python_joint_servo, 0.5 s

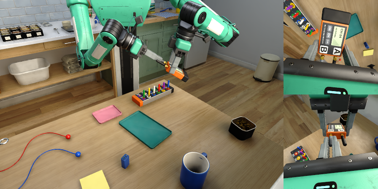R joints 27 -9 -31 101 -128 84 -49, 517 184 1083, 1 86 -50, 99 8 15, 8. L joints 44 46 -38 112 -104 101 139, 534 237 1055, 1 -28 -96, 100 -1 1, 59. Torso joints 756. Camera 1234 121 1372, -84 0 -54, -1 100 1
right.servo_j([0.478, -0.161, -0.539, 1.755, -2.235, 1.467, -0.857])
right.gripper.move(0.008)
left.servo_j([0.764, 0.806, -0.670, 1.957, -1.813, 1.757, 2.426])
left.gripper.move(0.059)
torso.move(0.756)

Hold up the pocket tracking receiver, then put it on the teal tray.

right.servo_j([0.473, -0.172, -0.528, 1.752, -2.244, 1.478, 0.226])
right.gripper.move(0.000)
left.servo_j([0.766, 0.806, -0.672, 1.958, -1.816, 1.760, 2.428])
left.gripper.move(0.049)
